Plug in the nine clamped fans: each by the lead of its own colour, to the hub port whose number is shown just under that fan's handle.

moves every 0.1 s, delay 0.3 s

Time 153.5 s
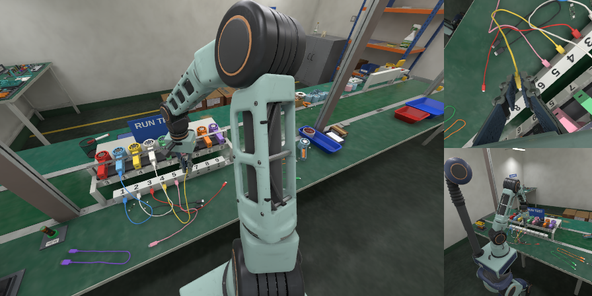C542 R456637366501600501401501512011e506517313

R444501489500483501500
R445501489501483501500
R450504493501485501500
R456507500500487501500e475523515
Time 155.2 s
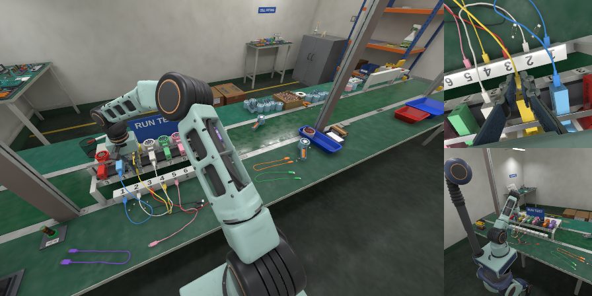C542 R401642370499600503409500459011e476542331

R498500505
R498500505
R498500506
R497500507
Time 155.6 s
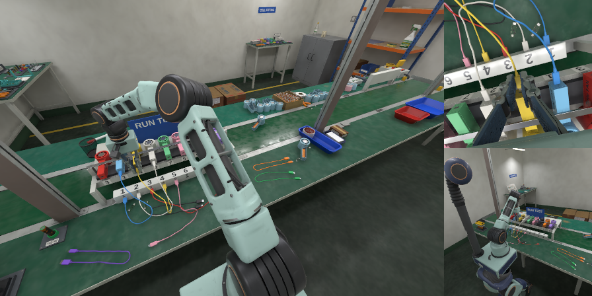C542 R401642372499600501409500458011e475544332

R497500508
R496500510
R495500512
R494501513
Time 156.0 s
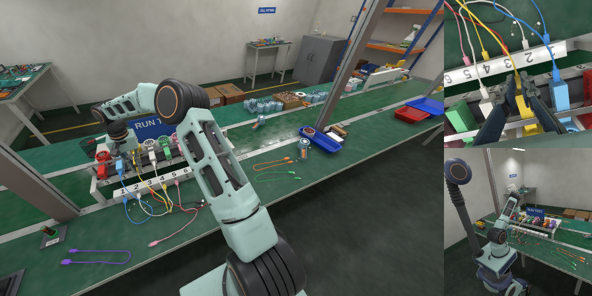C542 R400642373500600500409500458011e473546333

R493501514
R494501514
R493501516
R492500517
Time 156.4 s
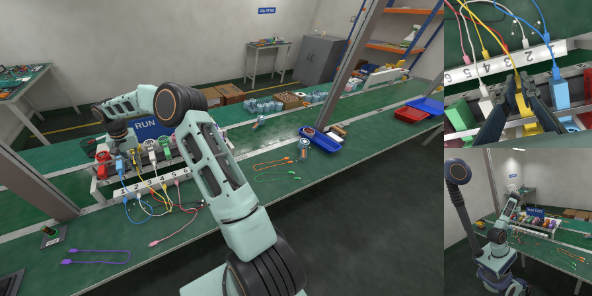C542 R400642375501600499409501459011e472548334

R492500517
R499502501500500500500
hold
hold
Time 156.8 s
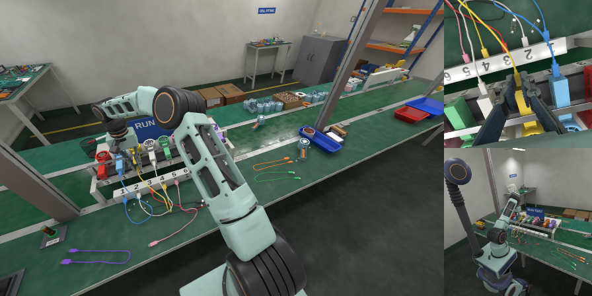C542 R399642376502600498409501459012e470550335

hold
hold
hold
R500500500
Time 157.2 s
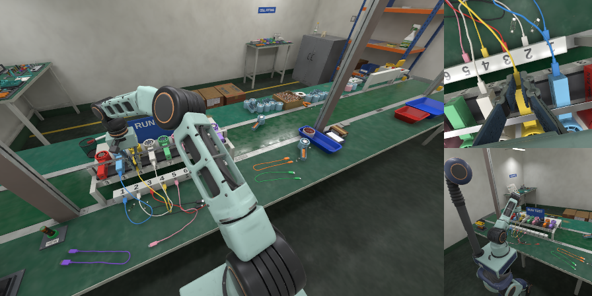C542 R399642376502600498409501459011e471550334

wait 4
R500500500500500500512
hold
hold
hold
R500499500
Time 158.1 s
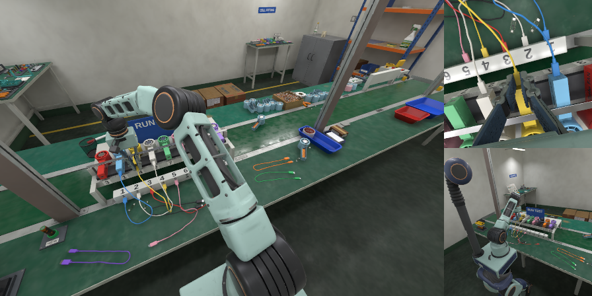C542 R399642376502600498409501459012e471549334

R500495499
R502489499
R506483498500501500500
R514481498500504500500
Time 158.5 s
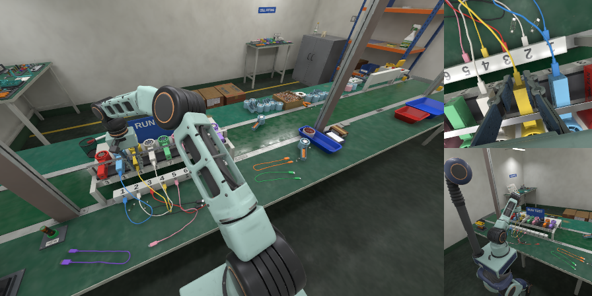C542 R399642376502600498409501459023e471549334

R525483499500507500500
R539489500500510500500
R553496502500513500500
R560502503500516500500
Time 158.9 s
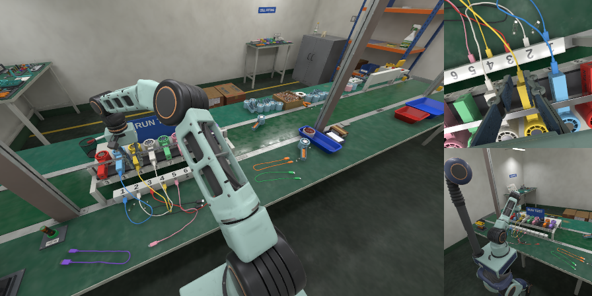C542 R402636375501600498408501461023e474545332

R563505503499517500500e539476490
R564508503499517500500e537480490
R563512504500517500500e532483489
R561517503500517499500e526487490
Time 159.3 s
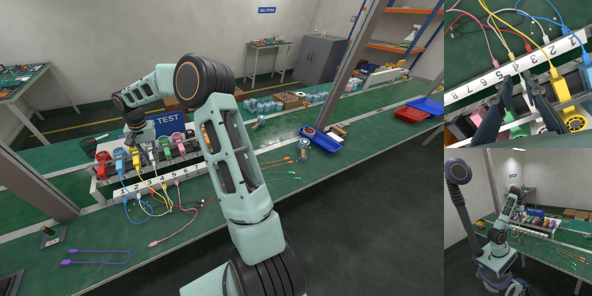C542 R423634375500600499402500479023e489532328

R560522503500517499500e523491493
R559525503500517499500e521494496
R560526503500517499500
R557526504500517500500
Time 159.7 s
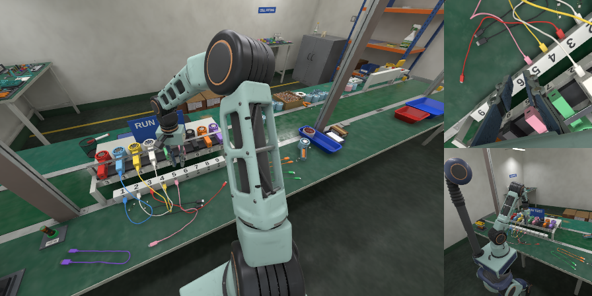C542 R450639376500600499400500505023e503524324

R559527503500517500500
R556526503501516499500
R549522502501514499500
R539518502500512499500
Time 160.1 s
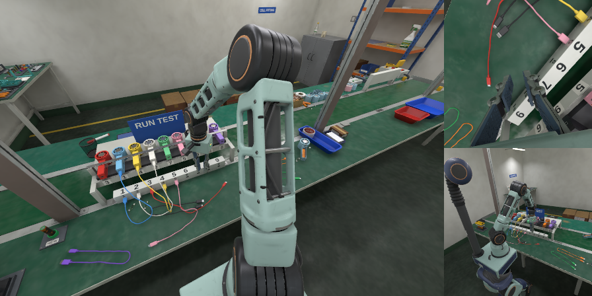C542 R476650378499600499405500530023e512523323

R526512502500508499500
R515507501500504499500
R506502500
hold
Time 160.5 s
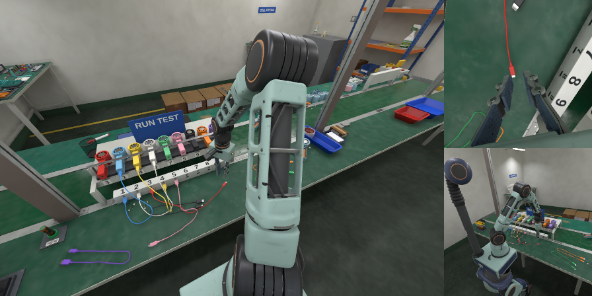C542 R497660378499600500413500550023e519524325

hold
hold
R498506498
R496513496501501500500
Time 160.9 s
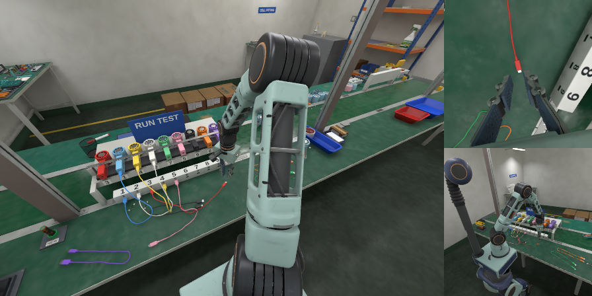C542 R501662379500600500415500553023e520525325

R494521494e498508510
R493526492500501500500
R495525493
R497519496
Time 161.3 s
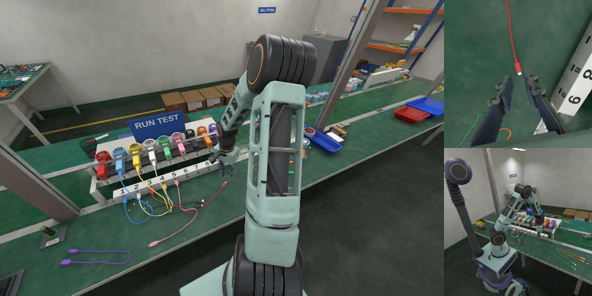C542 R500664378500600500416500554023e519526326

R499512499
R499507500
hold
hold
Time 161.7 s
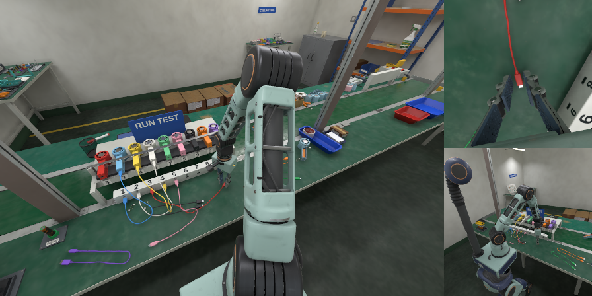C542 R498675375500600500416500554023e517531332

R501500500500500500476
hold
R500500500
hold
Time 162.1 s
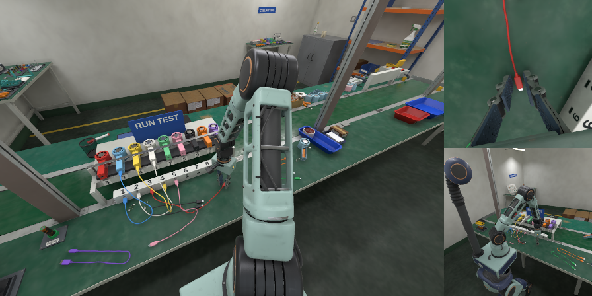C542 R498676375500600500416500554023e516532333

hold
hold
hold
hold
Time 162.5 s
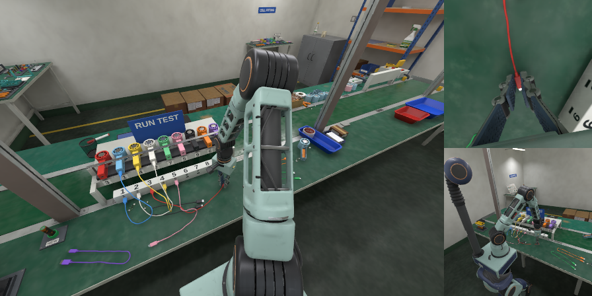C542 R498676375500600500416500554011e516532333

R500497500
R500492500
R498484499500499500500
R494476497500498500500
R488466492500495500500
R483459487500493500500
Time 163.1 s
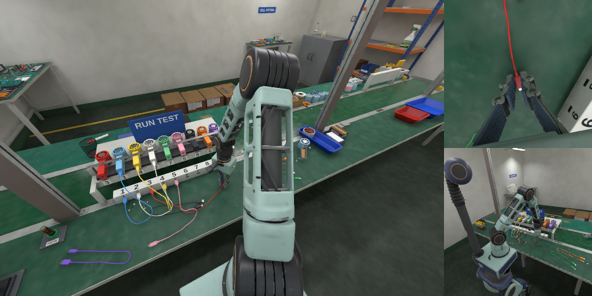C542 R498675375500600500416500554011e517531332

R479455483500492500500
R475454482500491500500
R472456480499491500500
R470462479499491500500
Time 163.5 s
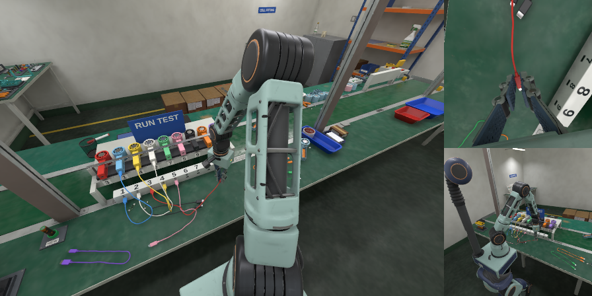C542 R493661372500600501413500549011e516522322

R465472477499490500500
R460482474499490500500
R455491473500491500500e490497491
R451496472500491501500
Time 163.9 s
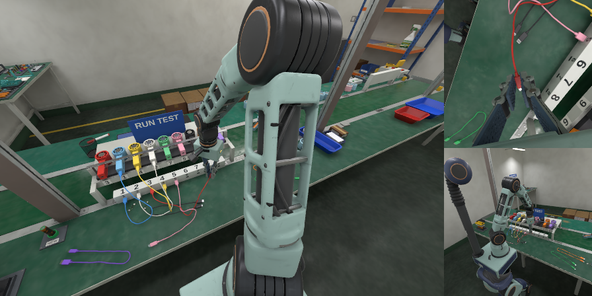C542 R482642364500600501407500537011e513513306

R451499472500491501500
R450500471500491501500
R451500471500491500500
R452500471500491500500
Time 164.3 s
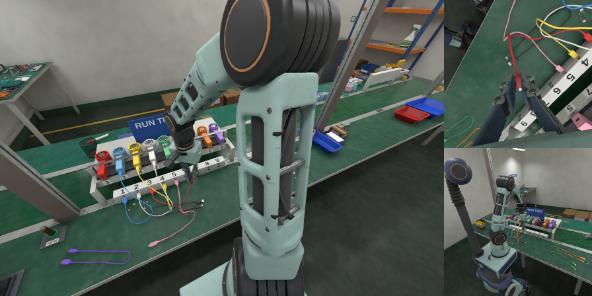C542 R463637352501600502403500523011e508511301

R450500471499491501500
R450499471499490501500
R451499471500490501500e478510510
R450499471500491501500
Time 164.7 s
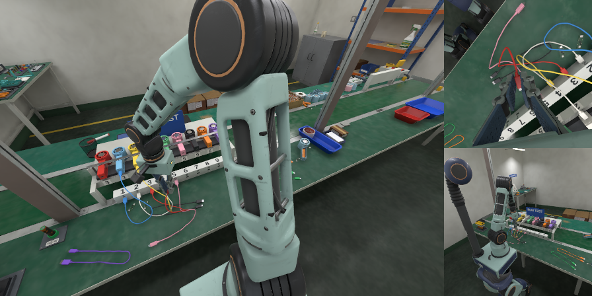C542 R441637340501600502400501509011e499512302

R451500471500491501500
R451500472500491501500
R452499479500491501500
R455499490500491501500
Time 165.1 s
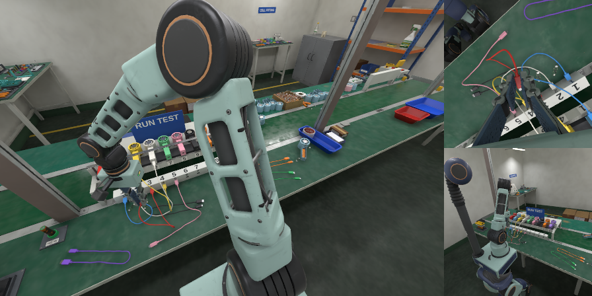C542 R419636327500600502400500495011e489517307

R457499505500490501500
R460498520500490501500
R462498533500491501500e477530520
R464500541501492501500e477533521
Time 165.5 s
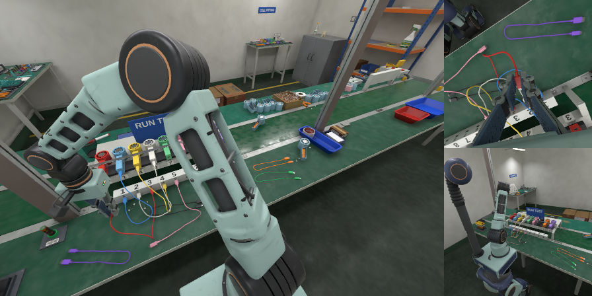C542 R399636319500600502402500481011e475524309

R467504543501492501500
R470507542501493501500
R476510540501495501500
R481512537501497501500
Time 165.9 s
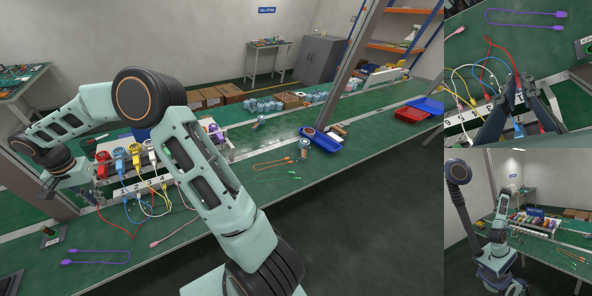C542 R382635331500600502405500468011e464537317

R487512531501498501500
R491510525
R495505515
R497501507
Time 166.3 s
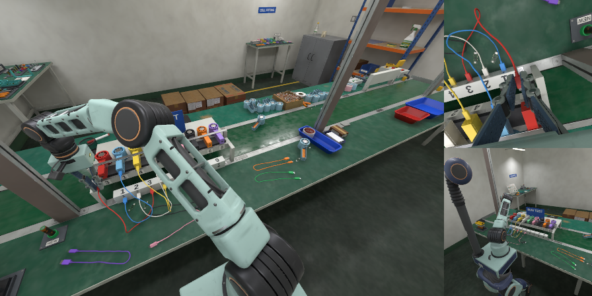C542 R371640348499600502408500460011e454553322

R499500503
hold
R500500500
hold
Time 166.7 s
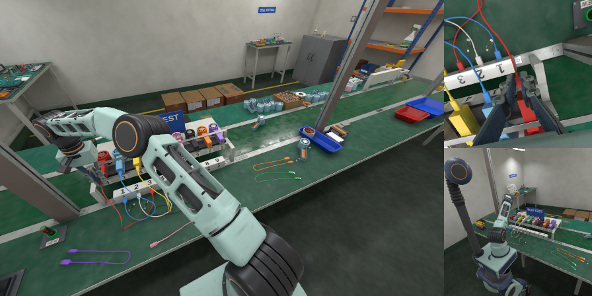C542 R369642356499600502409500460011e451560323

hold
R499500502
R498500504500499500500
R497500505
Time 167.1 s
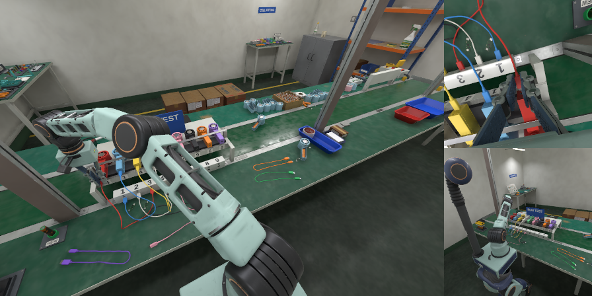C542 R369643356499600502409500460011e451560323

R497500505
R498500505501500500500
R497500506
R497500508
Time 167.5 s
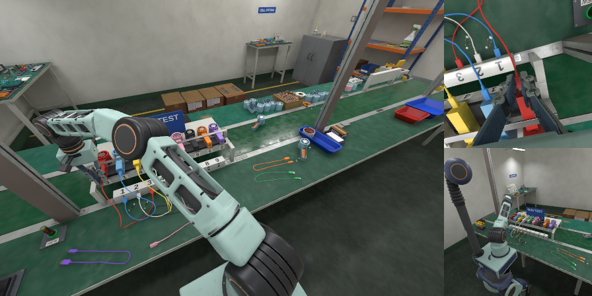C542 R368642357499600502409500459011e450562323

R496500509
R495500511
R495501513
R494501515
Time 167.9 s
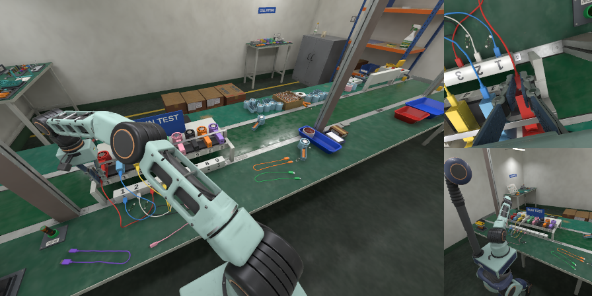C542 R367642358500600502409500459011e448564323

R493501516
R493501516
R492501517
R492501518
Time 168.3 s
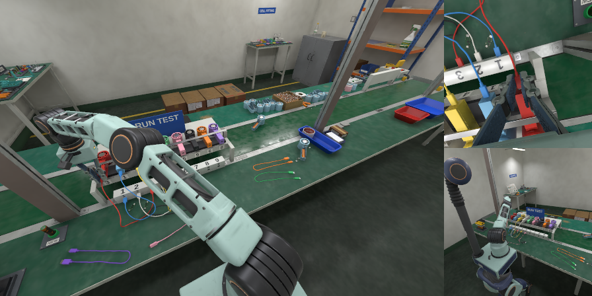C542 R367642360500600501409501459011e445568323

hold
R500502499500500500500
hold
hold
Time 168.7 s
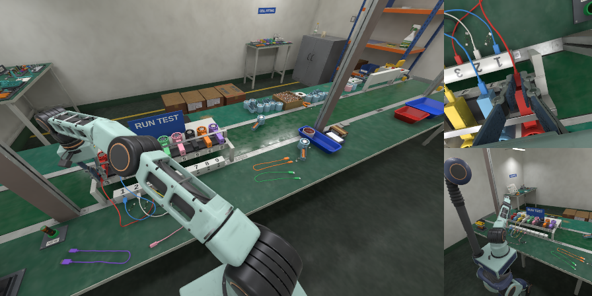C542 R366642361501600500409501459012e443573322

hold
hold
hold
R500502499499500499512
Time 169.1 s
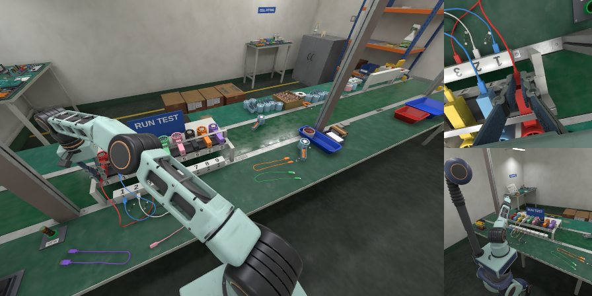C542 R366642361501600500409501459011e444571321

hold
R500501500500500500500
hold
R500498500
R500495499
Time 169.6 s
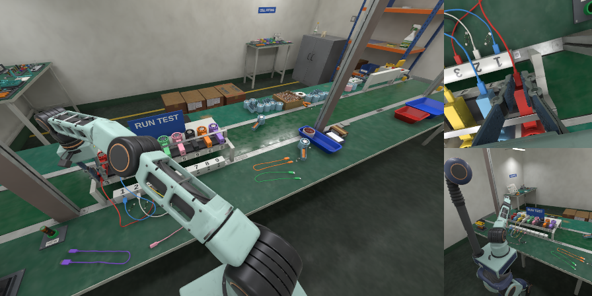C542 R366643360501600499409501459021e443573321

R502488498
R505482498500501500500
R513480500500503500503
R525482502500507500500
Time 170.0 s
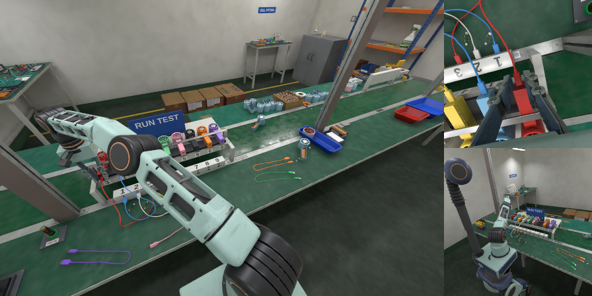C542 R366642360501600500409501459023e444571321

R539486505500510500500
R552493507500513500500
R559499508499515500500
R563502509499517499500e550462506
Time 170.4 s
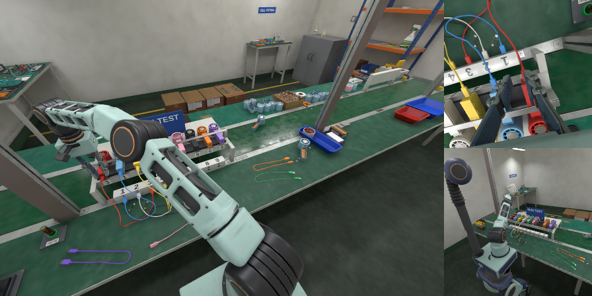C542 R372634360501600500407501463026e451560323

R564503509499517499500
R563503509499516499500
R563503509499516499500
R563503510499517499500
